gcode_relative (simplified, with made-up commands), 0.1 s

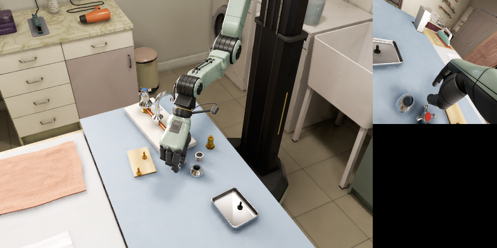R 634 436 68, 4 5 -100, 79 61 6, 14, tips 20 33 149, 21 80 150, 8 52 89, -13 48 80. Base. Camera 1003 1190 957, -36 -67 -65, -88 47 0

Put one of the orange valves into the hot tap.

G91 G1 X10.9 Y-20.8 Z-0.2 A-0.4 B0.6 C-1.5 S13.8
